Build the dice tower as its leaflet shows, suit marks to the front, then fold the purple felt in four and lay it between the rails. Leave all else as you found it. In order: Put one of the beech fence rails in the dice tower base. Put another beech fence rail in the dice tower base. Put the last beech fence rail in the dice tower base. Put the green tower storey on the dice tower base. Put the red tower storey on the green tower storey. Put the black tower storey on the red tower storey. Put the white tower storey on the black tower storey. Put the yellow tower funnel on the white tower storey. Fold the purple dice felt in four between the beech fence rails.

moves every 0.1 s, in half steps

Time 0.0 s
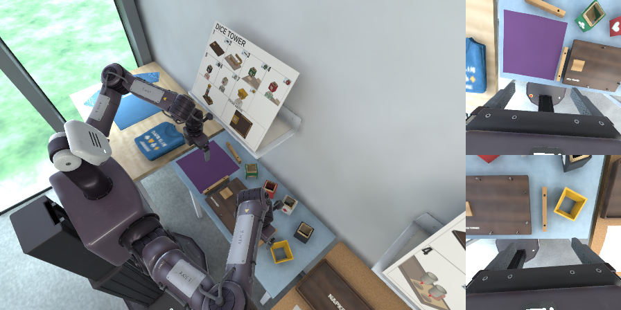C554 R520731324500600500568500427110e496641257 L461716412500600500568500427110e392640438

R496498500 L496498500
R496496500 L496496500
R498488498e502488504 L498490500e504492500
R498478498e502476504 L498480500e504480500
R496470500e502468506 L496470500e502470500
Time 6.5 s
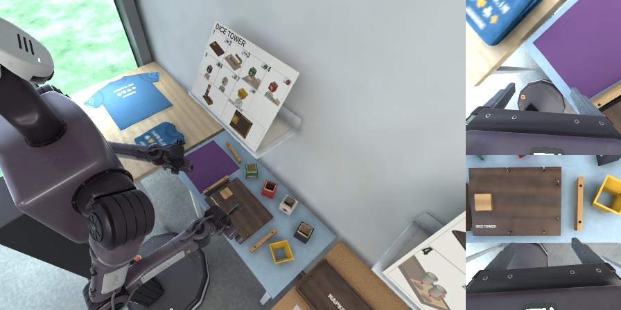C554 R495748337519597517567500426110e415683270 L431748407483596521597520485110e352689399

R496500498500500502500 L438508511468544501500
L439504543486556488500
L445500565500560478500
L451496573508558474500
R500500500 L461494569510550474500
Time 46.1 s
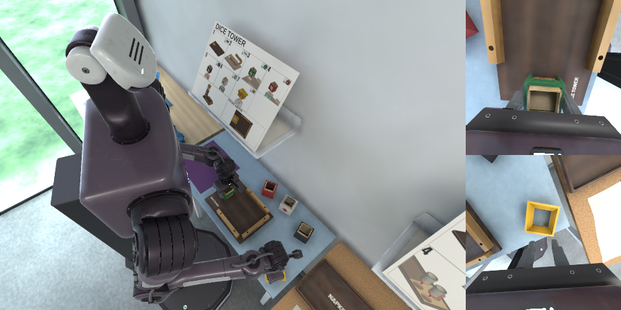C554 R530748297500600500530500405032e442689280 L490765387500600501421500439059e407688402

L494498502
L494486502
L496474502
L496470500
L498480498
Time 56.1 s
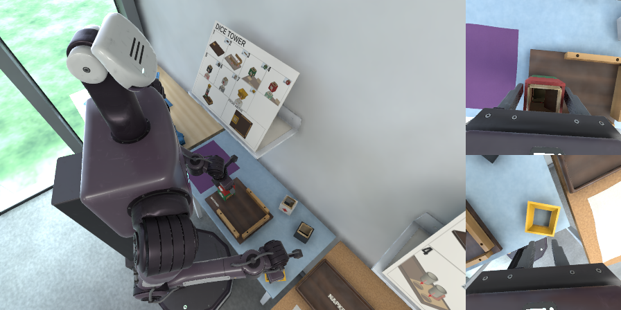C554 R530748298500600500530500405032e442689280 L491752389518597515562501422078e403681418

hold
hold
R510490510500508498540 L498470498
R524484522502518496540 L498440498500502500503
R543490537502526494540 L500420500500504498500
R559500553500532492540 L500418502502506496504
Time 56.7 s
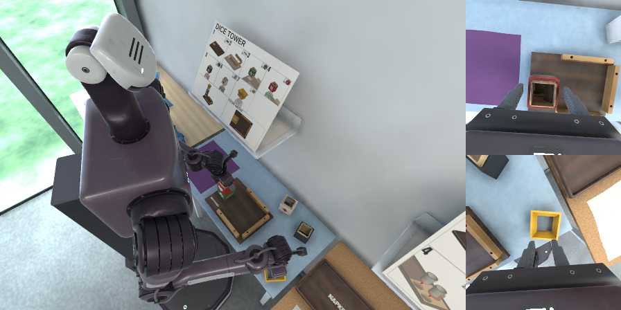C554 R535746302502600501518501402033e447690279 L491741389519597515561500421078e405679425

R565506557500534490540 L504442514506512488500
R561506553502532490535 L508476526508520480500
R547504541502526492500 L501496532504520484500
R533502531500520494500 L489504536500514492500
R526502526500518494500 L481508542500512496500
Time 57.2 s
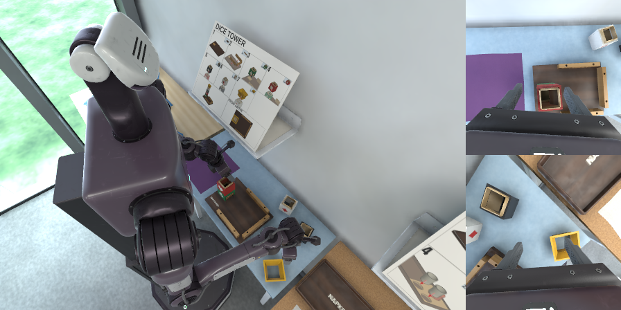C554 R550748316510600499491500400082e463693277 L492734396533594514548496413082e394672425

R530504525500518494500 L473510549500512498500e407488366
R543506533500522494500 L455510557500510504500e429482349
R553506543500528494500 L439510565500510508500e459486331
R555506549498530494500 L427512567500510512500e497496336
R555506551498530492500 L419512566500510512500e530510367
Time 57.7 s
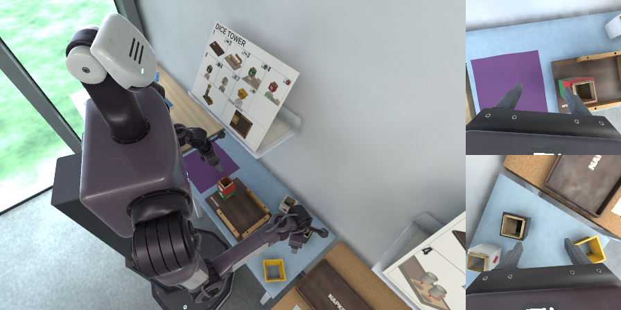C554 R562750326514599495468500405082e479692281 L479737412529595510539498408082e378669382

R557506551498532492500 L421512561500510512500e544522419
R557508551498532492500 L425512555498510512500e541530471
R547512541496526492500 L437512549498508512500
R529518527496520494500 L449512541500508510500
R514514512500512496500 L468508525
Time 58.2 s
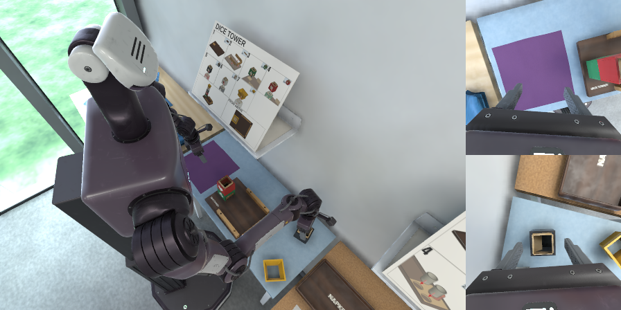C554 R576754338518597487444499417082e495687292 L460740426521598507531500405082e385674373

R502504502502504498500 L488502508500502502500
hold
R498500496
hold
hold
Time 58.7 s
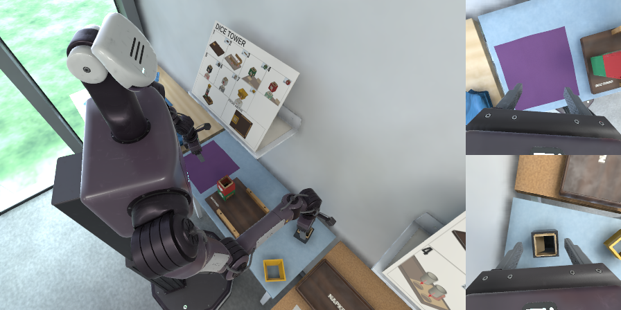C554 R577755339518597487442500419082e495687293 L459741428520598506530500405082e385674375

R500498500
R500498500 L500500498
hold
hold
R496518494500502500500
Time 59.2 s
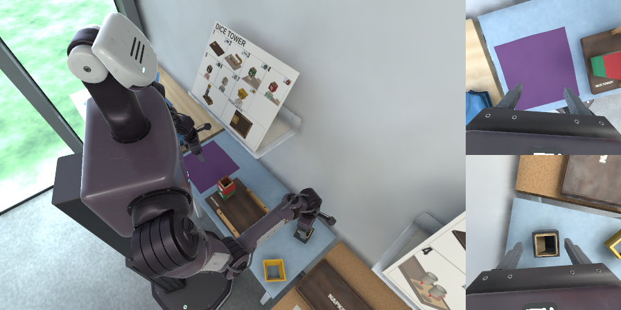C554 R577755339518597487442500418082e495687294 L459741428520598506530500405082e385674375

R494538490500504500500
R496546492
R498544496
R498542498
R498536498
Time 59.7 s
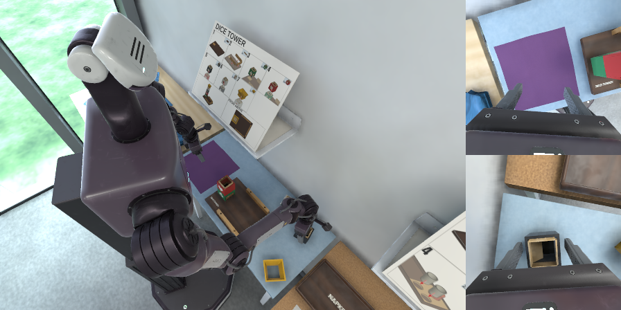C554 R576767338518597486441500420082e495686297 L459741428520598506530500405082e385674375

R498520500
hold
R498500498
R498500496500500500464
hold
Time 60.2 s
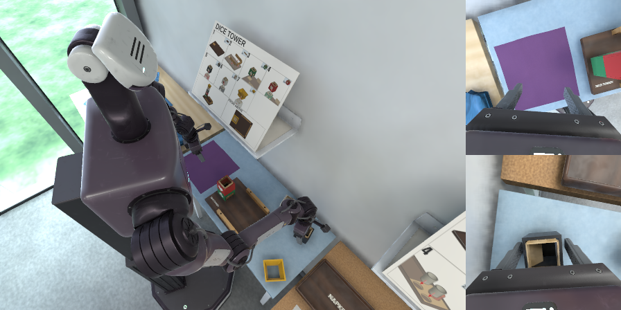C554 R576770338518597487441500420082e496686298 L459741428520598506530500405082e385674375

R500498498
hold
hold
hold
hold
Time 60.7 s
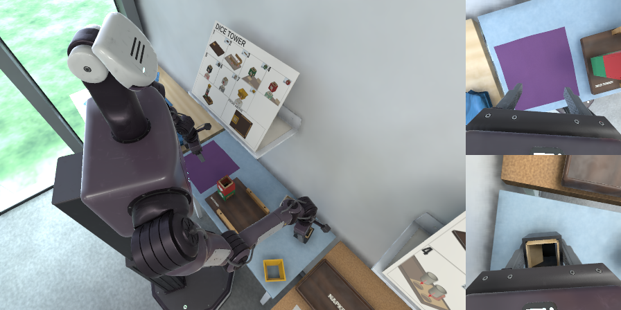C554 R576770338518597487441500419059e496686298 L459741428520598506530500405082e385674375

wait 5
R498498496
hold
hold
hold
R496472500500496500500
R490446502500490500500
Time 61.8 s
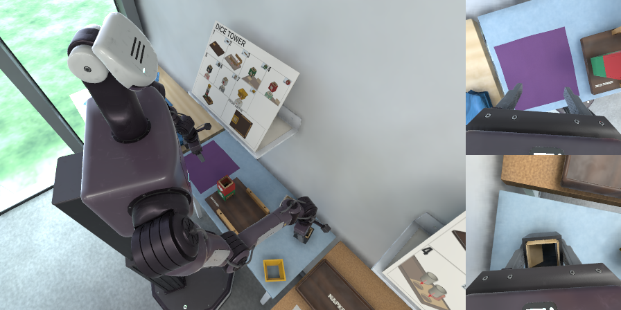C554 R576767338518597487442500419059e495687297 L459741428520598506530500405082e385674375

R462438509500480500500
R430442515500470498500
R412444520500464498500
R408446522498466500500
R408448524498466500500
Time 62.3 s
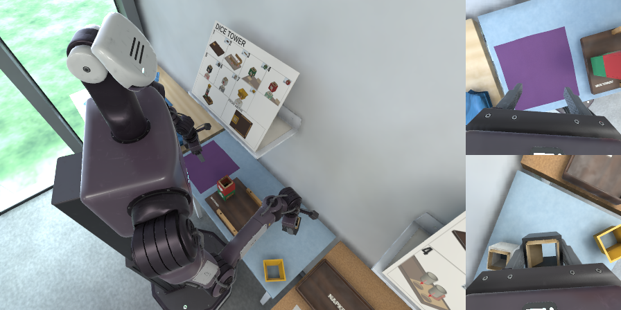C554 R558751342523597492466500406059e484691282 L459741428520598506530500405082e385674375

R410452526500466500500
R411452530500466500500
R411452534500464500500
R411454538500464500500
R411456544500464500500
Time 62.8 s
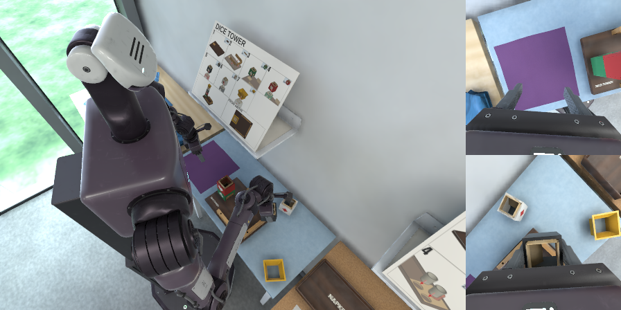C554 R534738351525597500498500400059e481691271 L459741428520598506530500405082e385674375

R417462552500464500500
R421466559500462502500
R419472566500462502500
R419478570500464502500
R421486573500466502500
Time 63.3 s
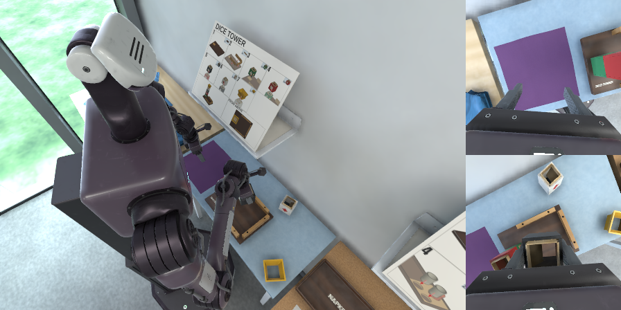C554 R511730368523597508533500406059e484691276 L459741428520598506530500405082e385674375

R423494575500468502500
R427504571500470502500
R437510565500472500500
R451512551500476500500
R467510535500480502500
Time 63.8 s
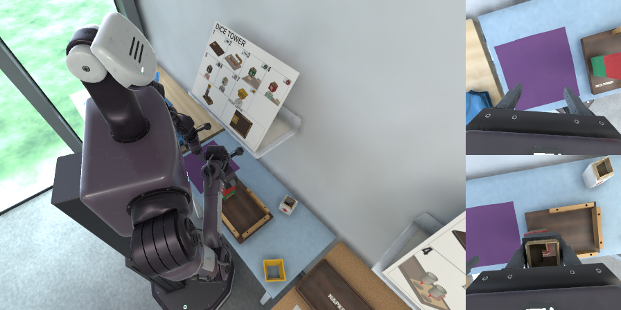C554 R493731387519597513558499418059e482691290 L459741428520598506530500405082e385674375

R482506514500488502500
R494500502
hold
hold
R500512498502500500500
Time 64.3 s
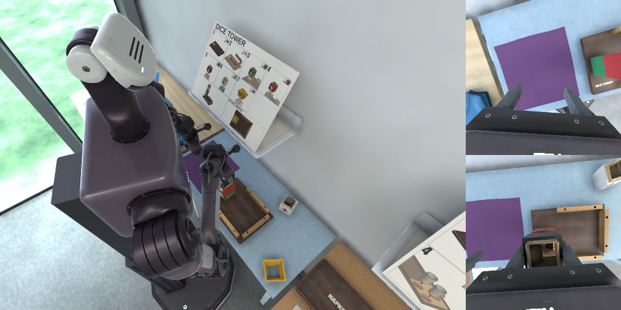C554 R491732389518598513562500422059e481691292 L459741428520598506530500405082e385674375

R502522496
R502522496502502498500
R500516498
R498514496500500500500
R498514496
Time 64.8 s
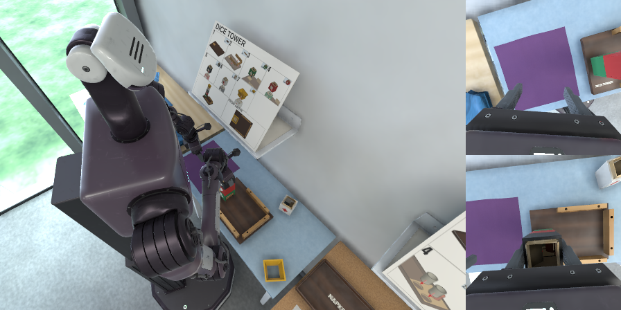C554 R491737389518597514562500421059e481692291 L459741428520598506530500405082e385674375

hold
R500506498
hold
hold
R500506498502500500519
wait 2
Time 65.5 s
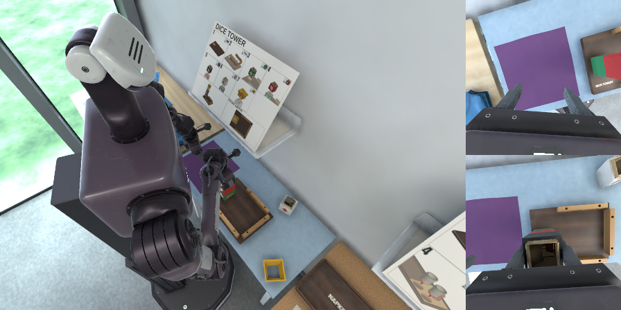C554 R491738389518597514562500421059e480692291 L459741428520598506530500405082e385674375

hold
hold
hold
hold
R498498496
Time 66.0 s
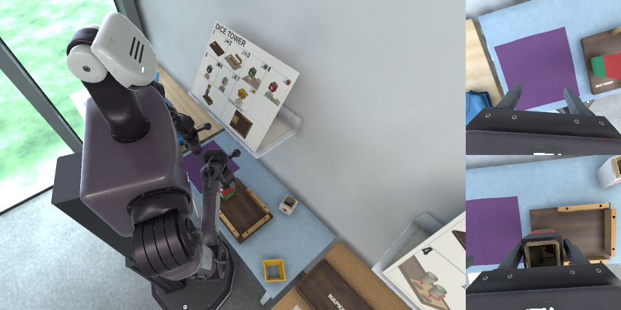C554 R492739389518597514562500421078e480692291 L459741428520598506530500405082e385674375

hold
hold
hold
R500470498
R500440496500500500504
R504426486500504500500
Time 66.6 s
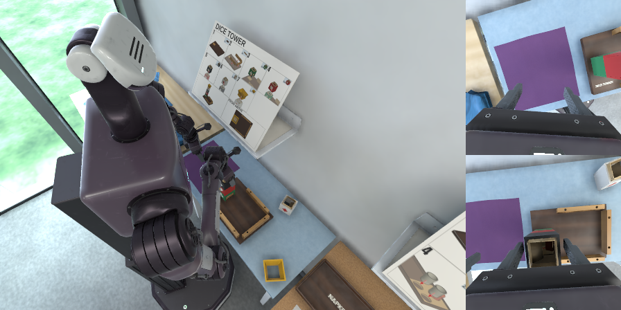C554 R492732389518597515562501421078e481692291 L459741428520598506530500405082e385674375

R509428470498510502500
R523450442498514502500
R536478415500518502500
R542506401500518502500
R544522401500514500500e478498412
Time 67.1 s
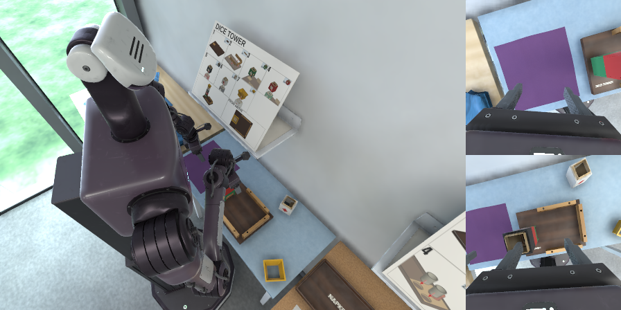C554 R499722372518598512551502414082e481692278 L459741428520598506530500405082e385674375

R544530403498510498500e470492415
R542534407498508498500
R542536407498508498500
R540536407498510500500
R540534407498508502500
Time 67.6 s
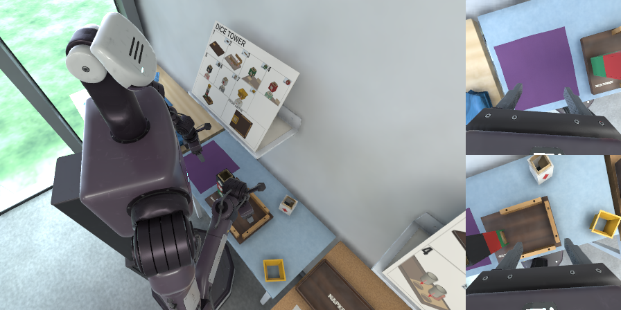C554 R512732346519598509543500410082e469689257 L459741428520598506530500405082e385674375

R538534405496508504500
R536532403496508506500
R534530405496508508500
R532530403494508510500
R532530403494508512500
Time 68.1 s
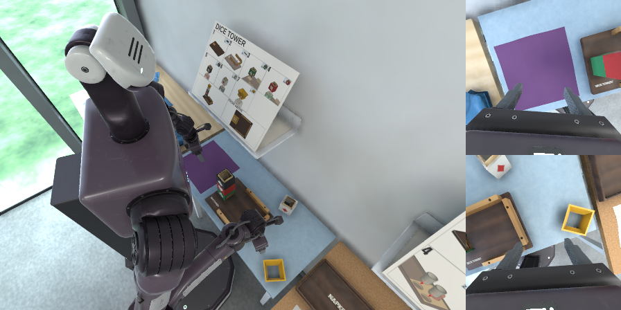C554 R522740319512599505536500407082e444686262 L459741427520598506530500405082e385674375

R530530409494506514500
R526528417494506514500
R521526432496506512500
R515522450498506508500
R507512472498504504500
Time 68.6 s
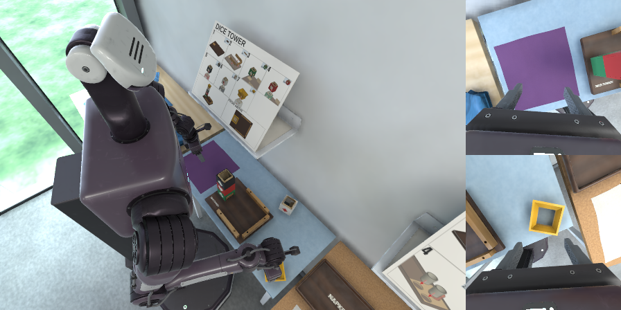C554 R529748299501600501531501405082e441688278 L459741428520598506530500405082e385674375

hold
hold
hold
R500500500
B499500501
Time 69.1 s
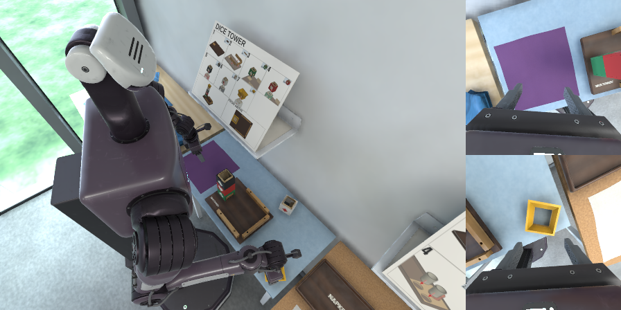C554 R529749298500600500530500405082e441688277 L459741428520598506530500405082e385674375

B491503508
B478508520
B464512533
B454514541
B451515544
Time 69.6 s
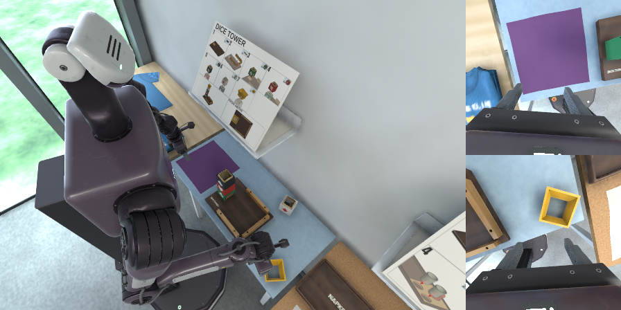C554 R517749306500600500539500408082e430688278 L435741429519598508539500408082e366673370

B456513540
B467510530
B482506517
hold
hold
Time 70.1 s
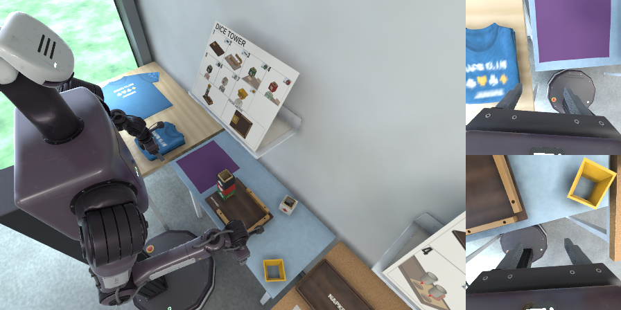C554 R502748314500600500547500412082e421689278 L409741428519598510547500412082e348675364

hold
hold
hold
hold
hold
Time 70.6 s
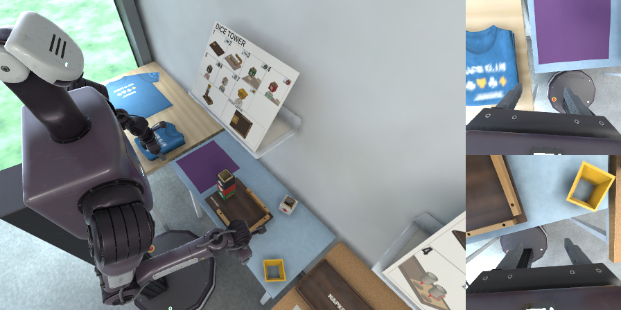C554 R503748314500600500547500412082e421688278 L410741429518598510547500412082e348674364

hold
hold
hold
R518490518504494494500
R541482539506490488500
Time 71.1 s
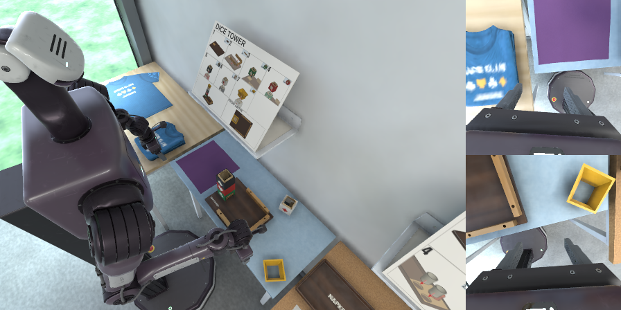C554 R505748316502600501549500413082e422689278 L411741429518598510547500412082e348674364

R561490559508488486500
R575502573510486486500
R579506577510484486500
R579506579512484484500
R579506579514484484500
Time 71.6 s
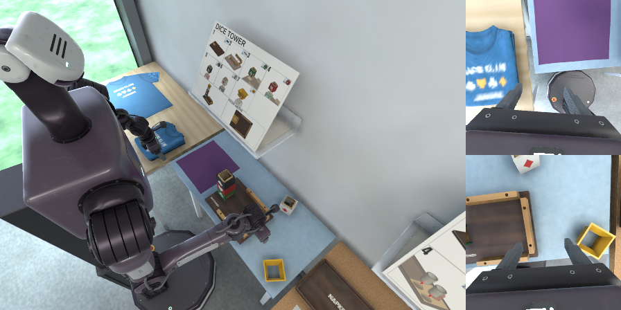C554 R525748335514598511560500420082e437693287 L411741429518598510547500412082e348674364

R577504579514484484500
R577504577514484484500
R579506577514484484500
R579506579514484484500
R577504579516484486500
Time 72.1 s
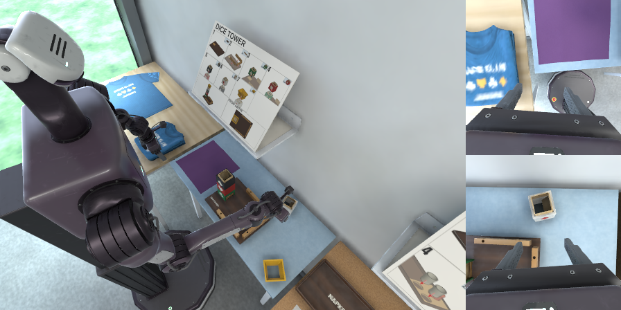C554 R547750357525593526572500430082e454692300 L411741429518598510547500412082e348674364

R575504579516484488500
R571506573514484488500
R557514559512486488500
R541520539512490490500
R518514518
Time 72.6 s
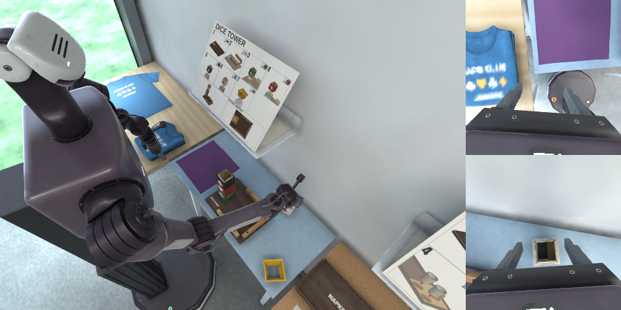C554 R565754376530586540580500441082e472685310 L411741429518598510547500412082e348674364

hold
R496500498
hold
R498502498
R498518494
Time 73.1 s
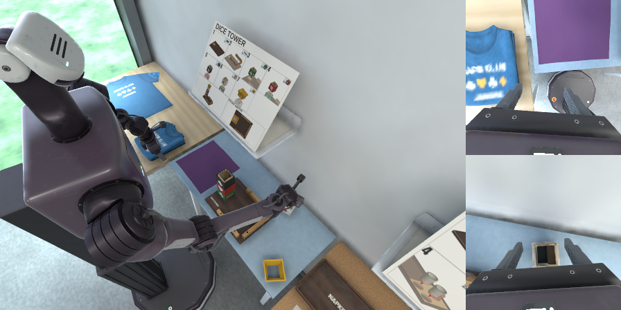C554 R565755376530586541581500441082e473684310 L410741429518598510547500412082e348674363

R496536490
R496544488500502500500
R496544490
R496540494
R498532498
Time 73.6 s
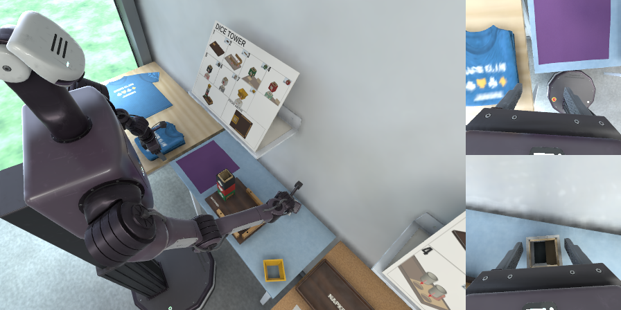C554 R565766374531586541580500440082e476683310 L411741429518598510547500412082e348674364

R500516498
R498504498
hold
R496498498500500500464
hold
